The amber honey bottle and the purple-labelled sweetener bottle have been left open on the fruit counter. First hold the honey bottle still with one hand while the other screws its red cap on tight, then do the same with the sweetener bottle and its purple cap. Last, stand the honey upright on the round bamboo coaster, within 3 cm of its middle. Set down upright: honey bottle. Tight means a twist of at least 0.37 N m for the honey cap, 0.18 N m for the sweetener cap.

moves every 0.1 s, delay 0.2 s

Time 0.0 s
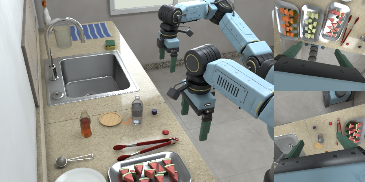C534 R527652524500600501530500405110e586607569 L536643417500600501471499596110e585600361

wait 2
R500501499500501500500
R499502499500504500500
R499503498499506501500e498506502
R499504498499508501500e496511503
R499506497499511501500e496512503
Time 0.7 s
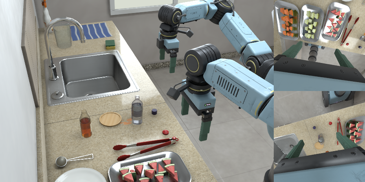C534 R527652524500600501527501404110e586607569 L536643417500600501471499596110e585600361

R498507496498514501500e497511503
R498507495498516502500e497513504
R498508496498518502500e496516504
R498508497497520502500e498518505
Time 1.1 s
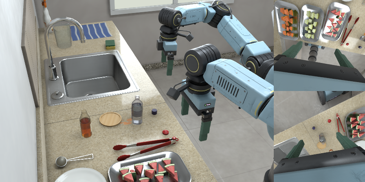C534 R526654523498600499512499401110e584612571 L536643417500600500471499596110e585600361

R498509497496523502500e499519505
R498509496495525502500e499520505
R498509497495527502500e499523505
R498509499494530503500e502522505
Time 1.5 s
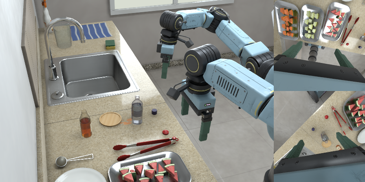C534 R525658521494600495477494403110e583619573 L536643417500600500471499596110e585600361

R498509500493532502500e503524505
R498508501493533502500e503525505
R498509503492535502500
R499507505491537502500
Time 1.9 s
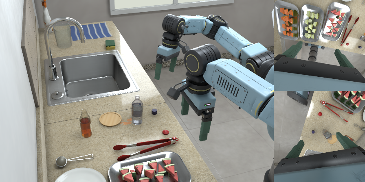C534 R524662520487599490438484423110e584629575 L536643417500600501471499596110e585600361

R500507507490538501500
R500507509490538501500e511524504
R500507511489539501500e513522503
R501506513489539501500e515520503
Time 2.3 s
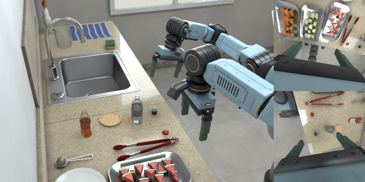C534 R524665523478596486408474470110e587640577 L536643417500600501471499596110e585600360

R502504515488539501500e517521503
R503505516488538501500e516521501
R504505517489537501500e517519501
R504504517489536501500e518516501
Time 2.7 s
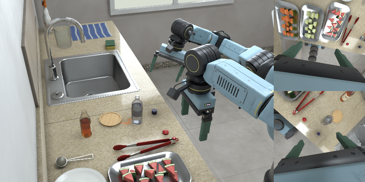C534 R524667528468594485408473529110e593649578 L536643417500600501471499596110e585600361

R505503518489535501500e518514501
R506502518489534502500e518513500
R506502518490531502500e518512500
R507502518491528502500e516510499
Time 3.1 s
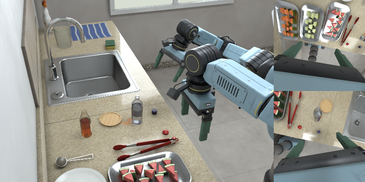C534 R526669535460591488432479571110e601657579 L536643417500600501471499596110e585600360

R507502517491526502500e516508499
R506501515492523502500e513507499
R506501513494519501500e511505499
R505500511495516501500e509504499
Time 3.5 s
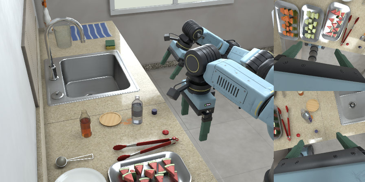C534 R529669543453588494474492596110e609662578 L536643417500600501471499596110e585600361

R504500509496513501500e509503500
R503501507497510501500
R502500504498506501500
hold
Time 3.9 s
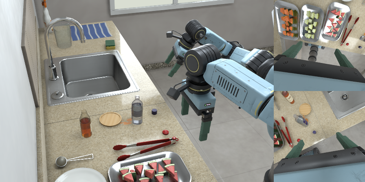C534 R530669548450587499496499600110e613664578 L536643417500600500471499596110e585600361

hold
R500501499500500500490
R499503496500498500500
R499506492501494501480
R497511485501489501500
